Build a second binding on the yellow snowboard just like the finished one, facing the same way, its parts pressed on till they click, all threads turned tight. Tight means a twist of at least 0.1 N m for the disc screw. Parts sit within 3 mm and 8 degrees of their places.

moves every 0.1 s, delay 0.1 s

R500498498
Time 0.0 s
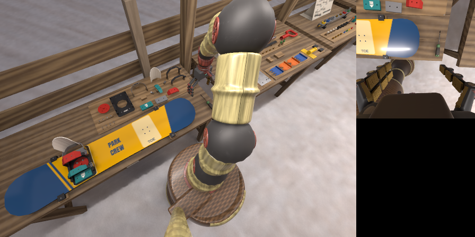C561 R532679400500600499581501559132e530541321

B502503500
B508509500
B515519500
B523528500
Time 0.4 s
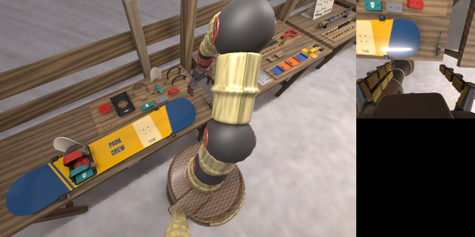C561 R531679401499600499581501559132e529541321

B529535500
B533540500
B536544500
B537546500
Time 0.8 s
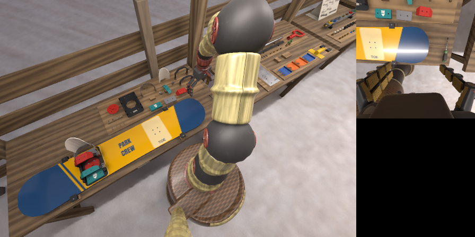C561 R531679400500600499581500559132e529541321

B537545500
B534542500
B530536500
B524529500
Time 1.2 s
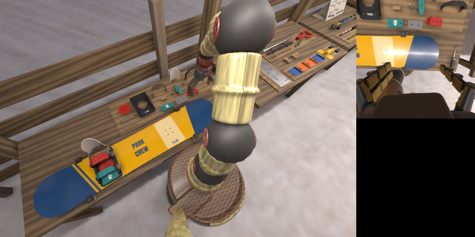C561 R533678400500600499581500559132e531541321

B518521500
B510512500
hold
hold
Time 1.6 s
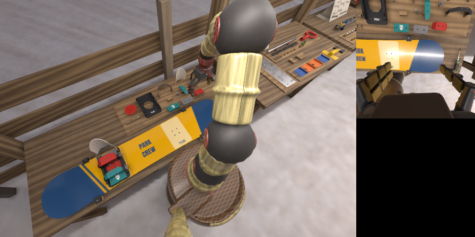C561 R534678400500600499581500559132e533541320

R502499500
hold
hold
hold
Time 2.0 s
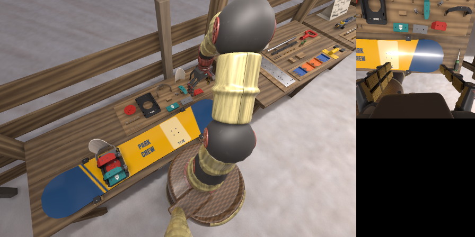C561 R532679401500600499581501559132e530541321

hold
hold
hold
hold
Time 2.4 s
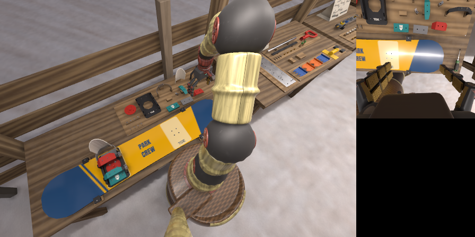C561 R532679400500600499581501559132e531541321

R493492501500500500460
R484488504500500500460
R470494510500501500460
R459505515
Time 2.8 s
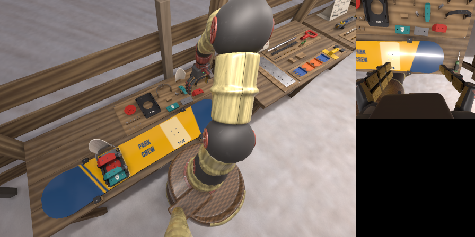C561 R528676402500600499581501559131e529541321

R452510519501501500460
R450510519501501500460
R450509518501501501460
R451508518501502501460
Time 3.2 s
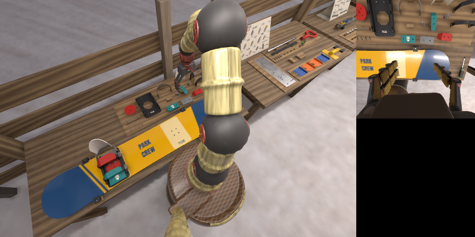C561 R507681410501600499582500557100e522545328

R451508518501502501460
R450509518501501501460
R450510518501501501460
R450509519
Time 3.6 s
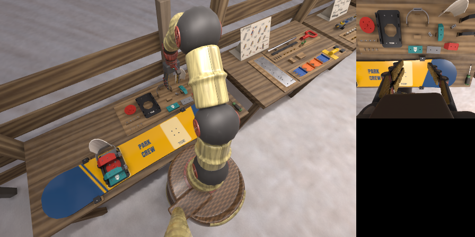C561 R486685419501600499583500555068e512552337

R451509519501501501500
R451509518501502501500
R451509518
R452508518501501501500
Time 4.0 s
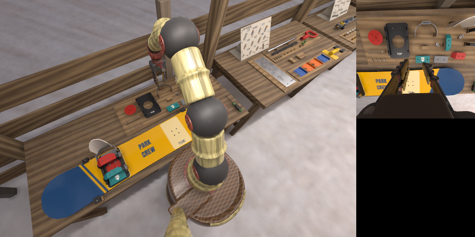C561 R465690427501600499585500553041e501561345

R458508516
R466506513501501501500
R481503507
hold
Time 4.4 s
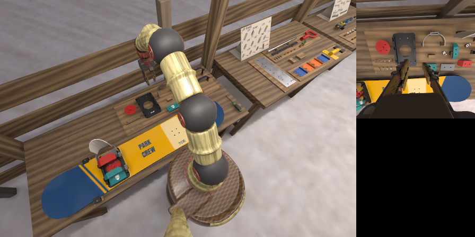C561 R449694433501600500585499552041e491571351

hold
hold
R501498499500500501500
R500499500
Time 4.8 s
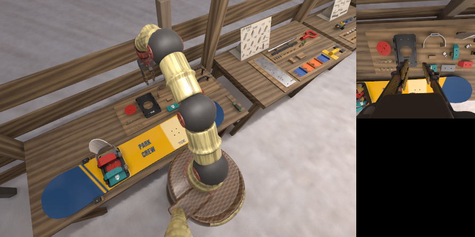C561 R448694434500600500585500552041e490572351

R500500500
R501504499e497512505
R501509498e497517504
R501515498e497523504
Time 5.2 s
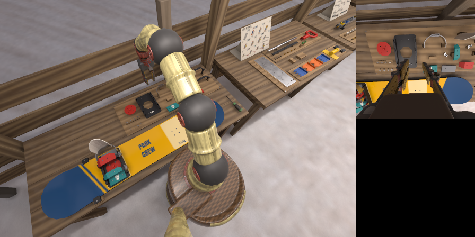C561 R448694434500600500585500552041e491572351

R501518499e497526505
R501524499e496529506
R501522499e496528506
R501519499e497526505
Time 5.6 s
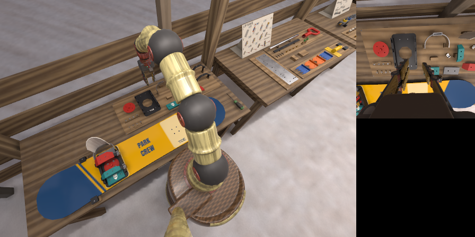C561 R448696434500600500585500552041e490572352

R501515499e497524504
R501515498e497524504
R500515499e497524504
R500516499e497525504
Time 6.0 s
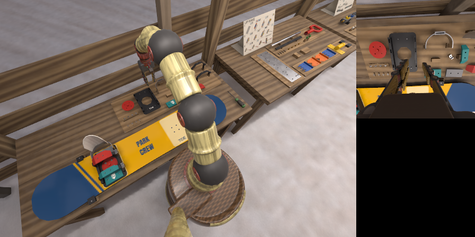C561 R448696434500600500585500552041e490572352

R501516499e497525504
R501516499e497525504
R501516499e497524504
R501516499e497524504
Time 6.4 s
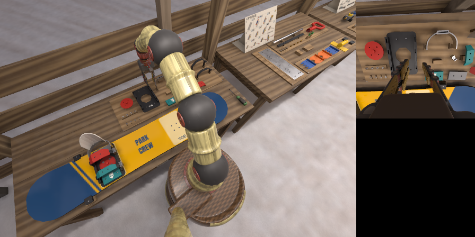C561 R448696434500600500585500552041e490572352

R501516499e497524504
R501516499e497524504
R500515499e497523504
R500514499e497522504
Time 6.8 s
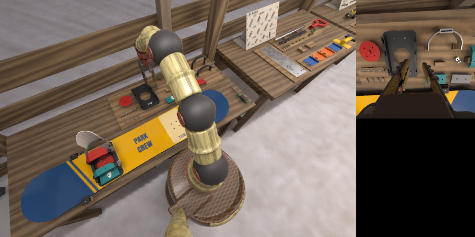C561 R448696434500600500585500552041e490572352

R501513499e497522504
R501515498e497523504
R501515499e497523504
R500515499e497523504
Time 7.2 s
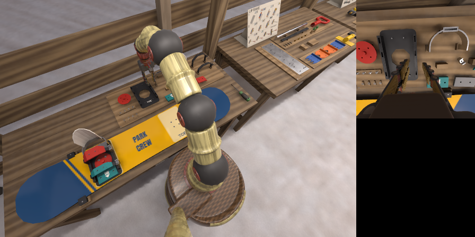C561 R448696434500600500585500552041e490573352

R500514499e497523504
R501513498e498522503
R501508499e498519502
R501503499
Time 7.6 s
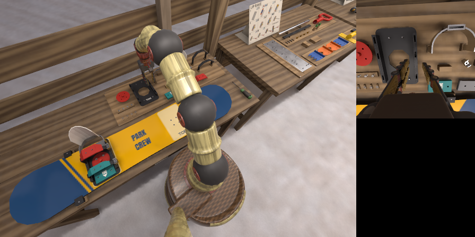C561 R448695434500600500585500552041e490572352

hold
hold
hold
hold
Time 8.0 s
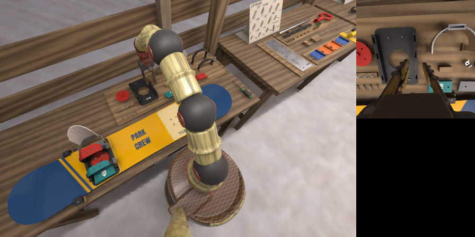C561 R448694434500600500585500552041e490573352

R500508500
R500518500
R500523500
R500519500
